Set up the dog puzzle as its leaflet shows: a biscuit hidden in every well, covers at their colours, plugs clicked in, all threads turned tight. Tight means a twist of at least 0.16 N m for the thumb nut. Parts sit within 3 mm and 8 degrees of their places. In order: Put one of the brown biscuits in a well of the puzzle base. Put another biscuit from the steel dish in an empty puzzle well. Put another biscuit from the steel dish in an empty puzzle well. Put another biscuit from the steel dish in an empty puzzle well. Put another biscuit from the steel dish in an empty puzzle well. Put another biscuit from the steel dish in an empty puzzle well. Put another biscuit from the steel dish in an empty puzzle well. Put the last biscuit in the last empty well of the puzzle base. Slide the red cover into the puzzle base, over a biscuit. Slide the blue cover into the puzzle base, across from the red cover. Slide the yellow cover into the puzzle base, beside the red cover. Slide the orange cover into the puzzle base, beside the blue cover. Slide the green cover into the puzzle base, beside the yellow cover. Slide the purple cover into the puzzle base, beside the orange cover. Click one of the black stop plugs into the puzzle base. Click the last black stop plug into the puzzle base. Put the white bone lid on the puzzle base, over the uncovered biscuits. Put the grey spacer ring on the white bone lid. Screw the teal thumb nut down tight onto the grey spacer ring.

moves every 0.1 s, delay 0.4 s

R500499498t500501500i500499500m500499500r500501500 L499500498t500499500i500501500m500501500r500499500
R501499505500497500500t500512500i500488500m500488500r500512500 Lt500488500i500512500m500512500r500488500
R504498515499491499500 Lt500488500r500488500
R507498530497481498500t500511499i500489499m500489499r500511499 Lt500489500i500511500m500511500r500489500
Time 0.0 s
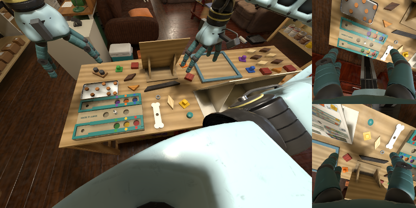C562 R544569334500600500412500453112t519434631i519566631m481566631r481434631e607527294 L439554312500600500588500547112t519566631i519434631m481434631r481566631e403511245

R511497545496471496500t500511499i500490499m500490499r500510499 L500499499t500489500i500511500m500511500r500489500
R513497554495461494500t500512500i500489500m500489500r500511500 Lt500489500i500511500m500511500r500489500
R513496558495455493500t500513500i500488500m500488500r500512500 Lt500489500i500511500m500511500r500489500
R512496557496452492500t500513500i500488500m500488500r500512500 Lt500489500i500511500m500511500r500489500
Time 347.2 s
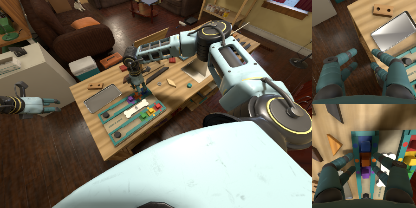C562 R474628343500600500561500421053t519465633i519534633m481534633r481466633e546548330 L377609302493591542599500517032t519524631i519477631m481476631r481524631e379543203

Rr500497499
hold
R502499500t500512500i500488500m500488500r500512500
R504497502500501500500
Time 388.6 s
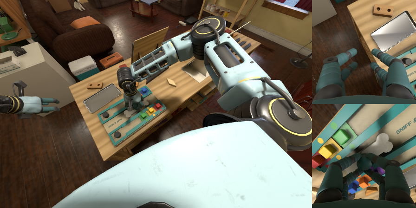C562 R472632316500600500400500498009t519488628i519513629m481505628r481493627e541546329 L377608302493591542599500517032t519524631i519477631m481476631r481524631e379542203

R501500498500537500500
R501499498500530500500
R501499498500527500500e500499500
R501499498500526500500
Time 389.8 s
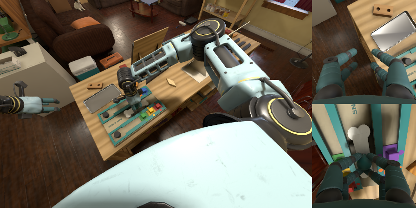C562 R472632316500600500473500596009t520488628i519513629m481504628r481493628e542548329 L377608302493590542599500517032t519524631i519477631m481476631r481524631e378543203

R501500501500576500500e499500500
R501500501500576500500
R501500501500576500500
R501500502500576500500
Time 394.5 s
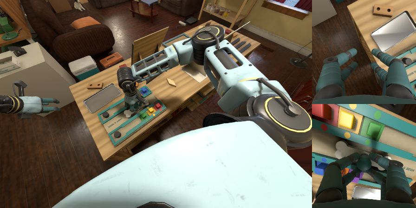C562 R471631316500600500465500406018t520484629i519518629m481511629r481487628e543551329 L377608302493591542599500517032t519524631i519477631m481476631r481524631e379543203

R506499499500424500500
R506499500501424500500i500497499m500503501
R505500501501424500500i500497499m500505501e499496500
R505500502501424500500t499500500i500497499m500508502e499496500
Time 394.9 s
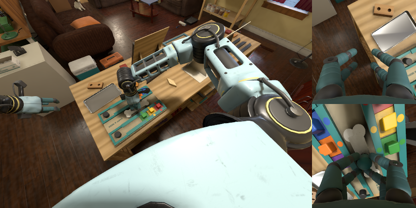C562 R472631316500600500550500413019t520484629i519519630m481505627r481488628e544550329 L378608302493591542599500517032t519524631i519477631m481476631r481524631e380542203

R504500502500424500500m500510503e499496500
R504500503500424500500i500496499m500511503e499496500
R502500503500424501500m500511503
R501499502500424501500t500501499m500508502
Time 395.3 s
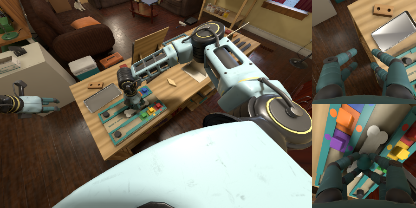C562 R472632316500600500599500483019t520483629i519518630m481502626r481488629e543549330 L378608302493590542599500517032t519524631i519477631m481476631r481524631e379543204

R501499500500424501500i500501500
R502499499501424500500m500501501r500503498
R502499499501424500500m500496500
R502500500501424500500t500500501m500495499r500504498e498497501
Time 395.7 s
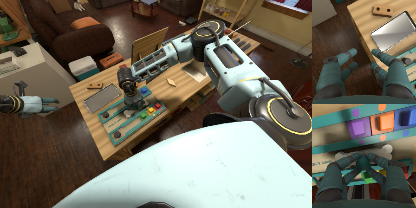C562 R471632316500600500576500565015t519484629i519515629m481513629r481486629e542548329 L377608302493591542599500517032t519524631i519477631m481476631r481524631e379543203

R502500500500424500500
R502500499500424500500m500497499
R501499499500424500500m500497499
R501499499500424500500i500499500r500502499
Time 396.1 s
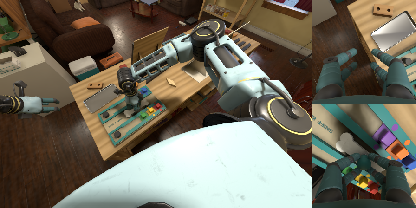C562 R472632316500600500498500600017t519484629i519517629m481512629r481488628e542548329 L377608302493590542599500517032t519524631i519477631m481476631r481524631e379543204

R501499499500424500500i500498500r500501500e499498500
R500499498500428500500r500499501
R500499497500448500500i500496499m500503501
R500499496500471500500i500494498m500504501
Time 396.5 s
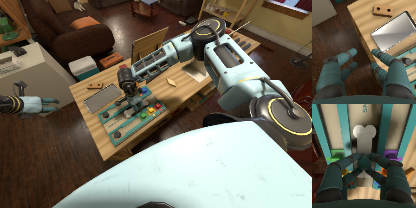C562 R472632316500600500421500562018t519484630i519518630m481507628r481490627e542547329 L377608302493591542599500517032t519524631i519477631m481476631r481524631e379543203

Ri500493498m500505502
R501499497m500506502
Ri500494498m500507502
Ri500493498
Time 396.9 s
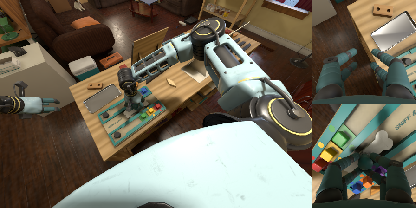C562 R472632316500600500400500501019t519484630i519519630m481505627r481489628e542547329 L377609302493591542599500517032t519524631i519477631m481476631r481524631e379543203

Rt499501502i500501501m500507505r500499503
Ri500502501
Rt500503501i500502501m500505504r500499502
Rt500503499i500495499m500499500r500503499
Rt500510496i500483495m500489495r500514494
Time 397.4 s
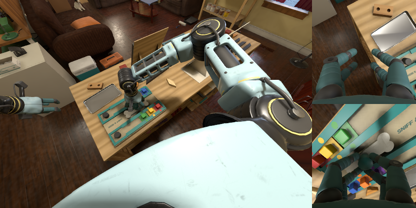C562 R472632316500600500400500498019t519484630i519519630m481507628r481488629e542547329 L377609301493591542599500517032t519524631i519477631m481476631r481524631e379543203

Rt500514494i500476491m500481491r500520490
R501500497500514500500
R501499497500537500500t500512495i500482493m500485493r500514493
R502499497500558500500t500510496i500485494m500487494r500512494e499500500
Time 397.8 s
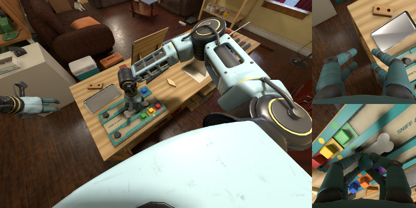C562 R472632316500600500400500498014t519487630i519518631m481508629r481492629e541547329 L377609302493591542599500517032t519524631i519477631m481476631r481524631e378543203

R501499497499571500500t500509496i500486494m500489494r500511495
R501499498499576501500t500508497i500487495m500490495r500509496
R501499498500577501500i500488496m500491496
R501499498500577500500t499507497i500489496m500492496r500508496e499501500
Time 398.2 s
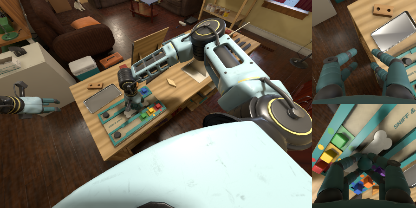C562 R472633316500600500408500539011t519488630i519516630m481506629r481494629e541547329 L377609302493591542599500517032t519524631i519477631m481476631r481524631e379543203

R501499499500576500500m500492497r500508497
R500499500500576500500i500490496m500493497r500507497
R501499500500576500500
R501499501500576500500e500501501
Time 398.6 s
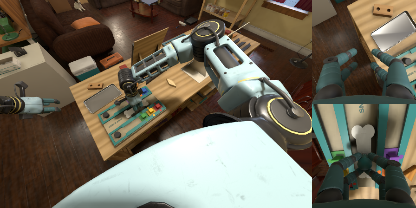C562 R472633316500600500462500592012t519488630i519516631m481506629r481493629e542548329 L377609302493590542599500517032t519524631i519477631m481476631r481524631e378543203

R502499501500576500500
R502499501500576500500
R502499501500576500500t500510496i500490496m500492496r500509496
R503499502500576500500i500489496m500491496r500510495
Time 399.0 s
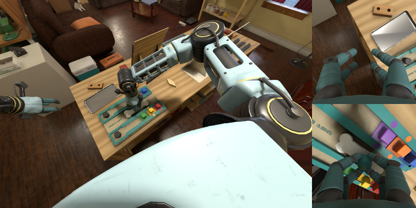C562 R472632316500600500547500588012t518487631i519515630m481506629r481493629e542548329 L377609302493590542599500517032t519524631i519477631m481476631r481524631e379543204

R503499502500576500500
R504499502500576500500e501502500
R504499501500576499500e500500500
R504499501500576499500e500500500
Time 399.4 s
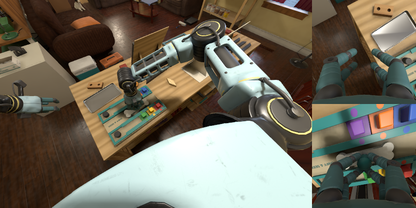C562 R472631316500600499598500520012t519487631i519515630m481506629r481493629e543548330 L377608302493590542599500517032t519524631i519477631m481476631r481524631e379542204

R505499501500576499500i500491496m500492496e500501500
R505499501500576500500
R505499500500576500500
R506499499499576500500
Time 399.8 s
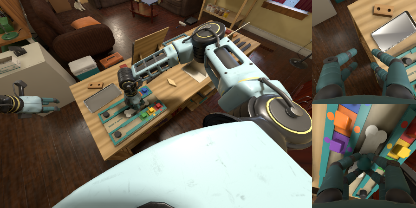C562 R472632316500600500578500437012t519487631i519515630m481506629r481493629e543549330 L378608302493591542599500517032t519524631i519477631m481476631r481524631e379542204

R506499499499576500500
R506499498499576499500i500489496m500491496r500511495e501503500
R505499498499576499500e500501500
R505499497499563500500e500501500
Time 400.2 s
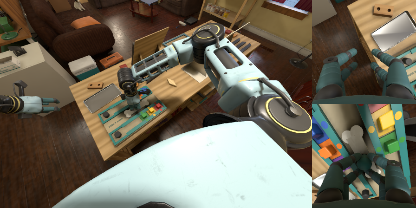C562 R472632316499600500501500400012t519487630i519515630m481506629r481493629e544551329 L378608302493591542599500517032t519524631i519477631m481476631r481524631e379542203

R504499497499539500500e501502500
hold
Rt500508497i500489496r500508496
R503498497500501500500
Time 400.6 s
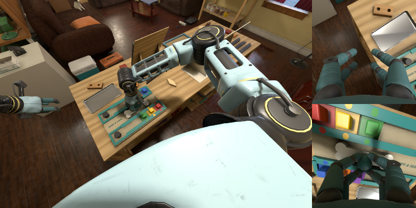C562 R472632316500600500426500433012t519488630i519516630m481507630r481494629e544551329 L378608301493591542599500517032t519524631i519477631m481476631r481524631e379542203

hold
Rt500507497i500490496m500492496
R502499499500500500500t500507498i500491497
hold
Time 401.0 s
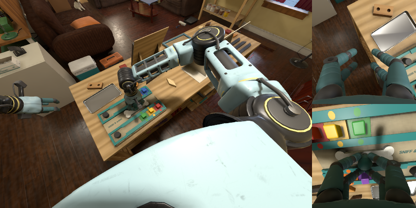C562 R472632316500600500416500446012t519488630i519516631m481507630r481494629e544552329 L377608301493591542599500517032t519524631i519477631m481476631r481524631e379542203

Rr500507497
hold
R501500500500500500500
hold
hold
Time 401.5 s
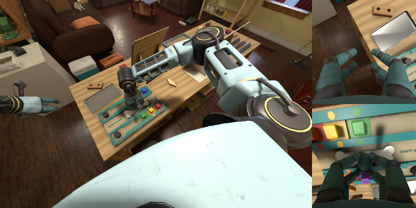C562 R471632317500600500416500446012t519488631i519516631m481507630r481493629e544552329 L377608302493590542599500517032t519524631i519477631m481476631r481524631e379543203

hold
Rr500506497
Rt500503499i500495499m500496499r500503499
R502499499t500499500i500501500m500501500r500499500
Rt500498500i500502500m500503500r500498500
